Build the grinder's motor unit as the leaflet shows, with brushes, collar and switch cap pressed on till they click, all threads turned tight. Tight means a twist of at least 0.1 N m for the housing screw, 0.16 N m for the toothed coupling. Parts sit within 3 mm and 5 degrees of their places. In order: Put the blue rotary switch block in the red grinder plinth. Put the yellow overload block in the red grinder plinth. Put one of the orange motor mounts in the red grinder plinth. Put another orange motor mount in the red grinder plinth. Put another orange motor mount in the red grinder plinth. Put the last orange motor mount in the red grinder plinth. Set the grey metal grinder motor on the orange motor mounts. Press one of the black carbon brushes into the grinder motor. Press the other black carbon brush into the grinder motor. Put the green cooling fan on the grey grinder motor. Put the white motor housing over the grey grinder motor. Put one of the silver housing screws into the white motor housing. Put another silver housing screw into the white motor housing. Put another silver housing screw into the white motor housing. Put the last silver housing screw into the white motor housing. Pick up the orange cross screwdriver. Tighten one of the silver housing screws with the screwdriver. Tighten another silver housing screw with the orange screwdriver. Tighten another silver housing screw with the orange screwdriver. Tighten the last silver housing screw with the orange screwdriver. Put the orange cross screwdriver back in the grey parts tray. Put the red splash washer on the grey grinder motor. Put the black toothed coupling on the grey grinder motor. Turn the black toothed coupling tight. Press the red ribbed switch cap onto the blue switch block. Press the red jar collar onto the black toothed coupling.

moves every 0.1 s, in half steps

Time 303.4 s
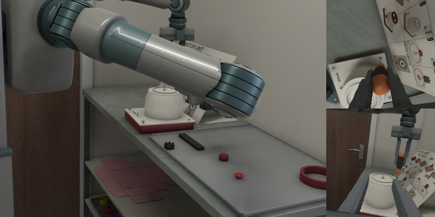C517 R522591622458505591591500542050e539558481 L516595690501600500598499519028e435517717

L492506501500650500500e497520506
L493506503500650500500e499518504
L498498500500482500500
hold
hold
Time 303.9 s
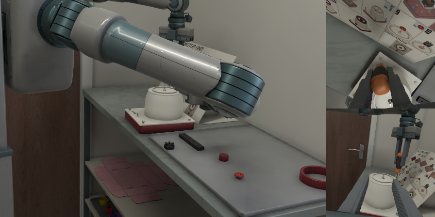C517 R522591622458505591591500542050e539558481 L516595691501600500593499463028e435519718

hold
hold
hold
L498496500500502500500
L498494500500508500500
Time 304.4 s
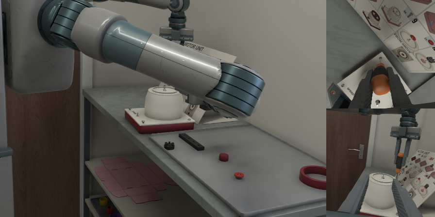C517 R522591622458505591591500542050e539558481 L516595690501600500599500487028e435518718

L498488500500510500500
L496482499
L494482501500506498500
hold
hold
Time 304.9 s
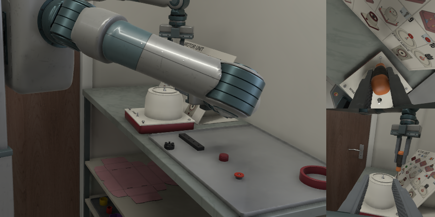C517 R522591622458505591591500542050e539558481 L516593690501600501598499482028e435517718

hold
hold
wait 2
L484486499500494500500
L468476498500490500500
L438472495500480500500e458478521
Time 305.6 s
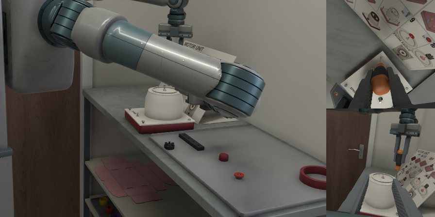C517 R522591622458505591591500542050e539558481 L514591690501600501599499484028e433516718

L410478492498472500500e440480530
L393486484498464502500e424480535
L381494474498460502500e421482534
L379496464498458502500
L380498454498456502500
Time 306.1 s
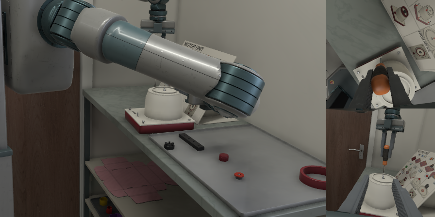C517 R522591622458505591591500542050e539558481 L495589687501600500600499507028e419512725

L386500447498458502500
L399502443497460504500
L418512446499468504500
L439518456500468502500
L464516473500440502500e496496501
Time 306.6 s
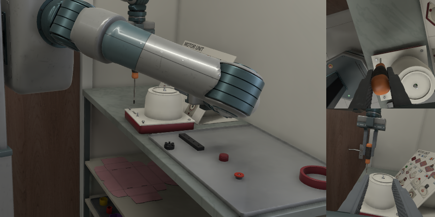C517 R522591622458505591591500542050e539558481 L477590677500600500595500532028e410511728

L480510488498404500500e499488496
L491502496498374500500e501484494
L494500497500360500500e503482494
L496498497500354500500
L496498499500352500500
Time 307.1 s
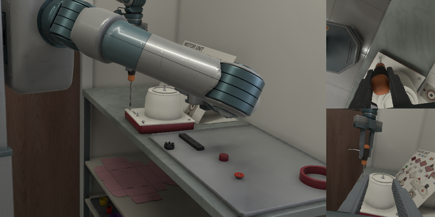C517 R522591622458505591591500542050e540558481 L475592675500600500544500590028e409508728

L498498500500352500500e503482494
L498498500500352500500
L498498498500352500500e503476492
L498498500500352500500
L498498500500352500500e501476492
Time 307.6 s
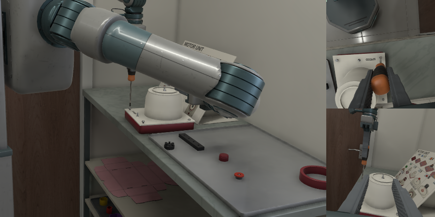C517 R522591622458505591591500542050e539558481 L475592675500600500448500586028e410504726

L496498501498350500500
L498498500500350500500
L498498500500350500500e504476491
L498498500500352500500
L498498502500358500500
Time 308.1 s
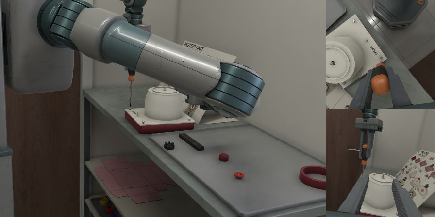C517 R522591622458505591591500542050e539558481 L475592675500600500400500501028e410499724

L498498500500396500500
L498498500500440500500
hold
hold
hold
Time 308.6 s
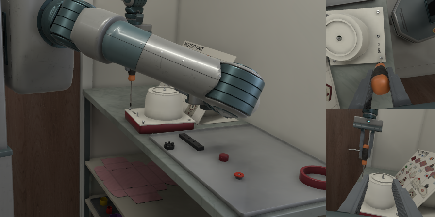C517 R522591622458505591591500542050e539558481 L475592675500600500410500457028e410498724

hold
L493502503
L491506504
L491514504e497504504
L493518503500506500500
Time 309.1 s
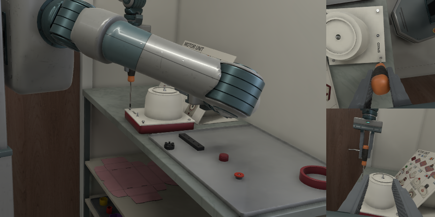C517 R522591622458505591591500542050e539558481 L474593676500600500410500457028e410498724

L496514501500544500500
L496508501500586498500
L496508501500620498500e501524508
L500508502500638500500e502524509
L500508502500644500500e505526507
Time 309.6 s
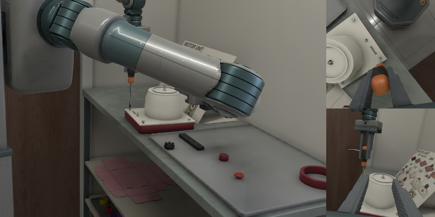C517 R522591622458505591591500542050e540558481 L474594676500600500402500519028e409501725

L500508500500646500500e504530509
L498508500500648500500e505528507
L498508500500648500500e505526507
L498508498500648500500e505524507
L498506498500648500500e505524507
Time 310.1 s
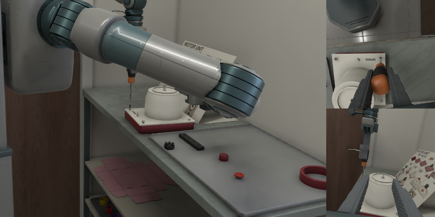C517 R522591622458505591591500542050e540558481 L475594676500600499462500593028e410505726

L494506499500648498500
L494506499500648498500
L492506499500648498500e501526506
L496506499500648500500e506518503
L494506499500648500500
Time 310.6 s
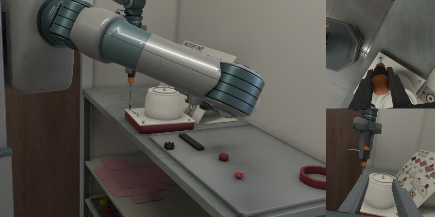C517 R522591622458505591591500542050e539558481 L475594675500600499557501582028e409508728

L494506501500646500500
L494506501500646500500e503524505
L494506501500648500500
L491506502500648498500e502520502
L491506502500648498500e497516504
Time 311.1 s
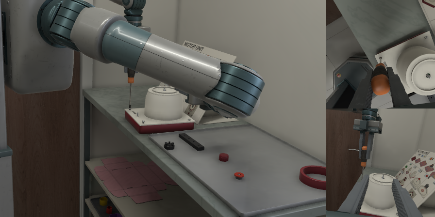C517 R522591622458505591591500542050e539558481 L474594675500600499600500497028e409512729

L491506502500648498500
L494506501502648500500
L496506501502648500500e506520503
L496506501502648500500
L495506505500648500500e499518504
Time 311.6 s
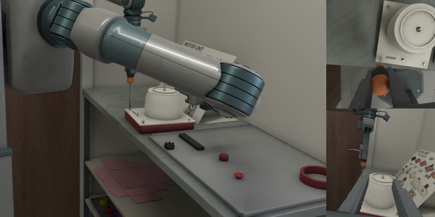C517 R522591622458505591591500542050e540558481 L474594675500600500552500415028e409515729

L495506505500648500500
L497506506500648500500
L497504506500638500500e502516502
L497496504500588500500
L495488503500526500500
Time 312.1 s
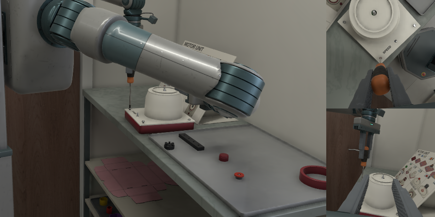C517 R522591622458505591591500542050e540558481 L474594676500600499471499404028e408517730

L496488499502454500500
L494488497502402500500e505484495
L497492495502370500500e505480495
L498496498500356500500e503480494
L498498498500350500500
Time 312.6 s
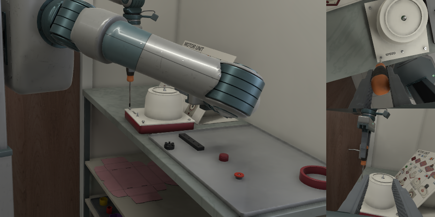C517 R522591622458505591591500542050e540558481 L473592675500600500539500408028e408514729

L498498498500348500500
L498498498500346500500e505484495
L498498498500346500500
L498498498500346500500
L500498498500346500500e507484493
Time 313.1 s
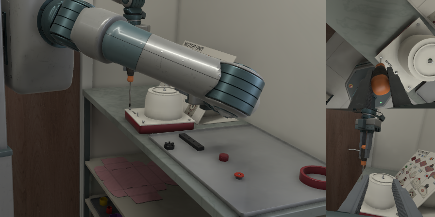C517 R522591622458505591591500542050e539558481 L474592675500600500599500487028e409511729

L500498498500346500500
L500498500500346500500e505478493
L500498500500346500500
L500498502500346500500e503478492
L500498502500346500500
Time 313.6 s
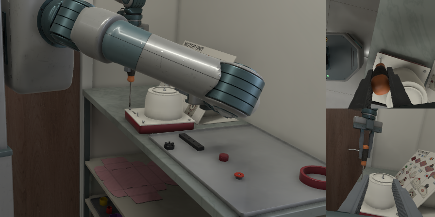C517 R522591622458505591591500542050e539558481 L474592675500600500561500579028e409507727

L500498502500348500500
L498498502500348500500e503480492
L498498502500346500500
L498498502500346500500e501476492
L495498503498346500500
